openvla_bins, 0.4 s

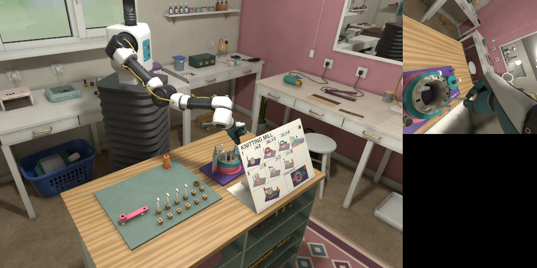R 178 40 1330, 39 82 43, 28 -55 79, 0, tips 16 39 125, 16 54 126, 6 45 63, -10 43 56, -22 42 51. Base. Camera 1672, 2 -86 -51

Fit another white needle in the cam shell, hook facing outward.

128 131 129 128 128 128 0 128 128 128 128 128 128 128 128 128 128 128 128 128 128 128 128 128 128
